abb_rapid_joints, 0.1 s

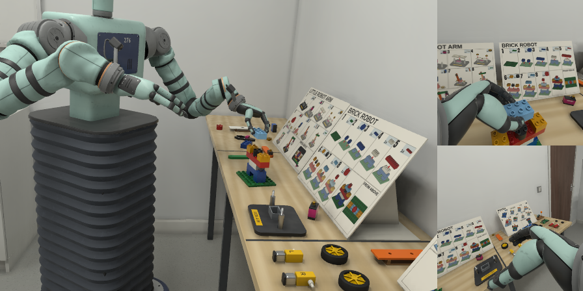R joints 14 57 7 118 89 -64 82, 490 -283 310, 25 80 -54, 95 -30 0, 75, tips 13 -4 105, 18 83 105, 3 84 105. L joints 17 29 -18 121 30 -89 120, 512 199 164, 48 -49 -72, -71 -70 0, 27, tips 14 -19 104, 18 -58 105, 3 -59 105. Torso joints 300. Base. Camera 977 -958 464, -45 85 -28, 87 48 7
T_ROB_R: MoveAbsJ [14.1,57.3,7.3,118.1,88.7,-64.1,82.1], vmax, fine, tool0;
T_ROB_R: g_MoveTo 74.7;
T_ROB_R: Set_thumb [12.8,-4.3,104.9];
T_ROB_R: Set_index [17.6,82.6,104.8];
T_ROB_R: Set_middle [3.2,83.6,105.5];
T_ROB_L: MoveAbsJ [17.4,29.2,-17.6,120.7,29.9,-89.1,120.0], vmax, fine, tool0;
T_ROB_L: g_MoveTo 27.3;
T_ROB_L: Set_thumb [13.8,-18.6,104.4];
T_ROB_L: Set_index [17.6,-58.1,105.4];
T_ROB_L: Set_middle [3.5,-58.8,105.3];
Set_torso [300.3];
Set_base [0.0,0.0,0.0];

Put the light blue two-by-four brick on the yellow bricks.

T_ROB_R: MoveAbsJ [14.1,57.4,7.4,118.2,88.7,-64.1,82.2], vmax, fine, tool0;
T_ROB_R: g_MoveTo 75.0;
T_ROB_R: Set_thumb [12.7,-4.6,105.3];
T_ROB_R: Set_index [16.8,83.0,105.3];
T_ROB_R: Set_middle [3.1,83.4,105.5];
T_ROB_L: MoveAbsJ [17.6,27.0,-20.9,117.1,24.0,-86.7,122.0], vmax, fine, tool0;
T_ROB_L: g_MoveTo 12.3;
T_ROB_L: Set_thumb [13.9,-28.6,102.4];
T_ROB_L: Set_index [17.2,-51.3,104.2];
T_ROB_L: Set_middle [3.7,-56.8,104.5];
Set_base [0.1,-0.1,0.0];
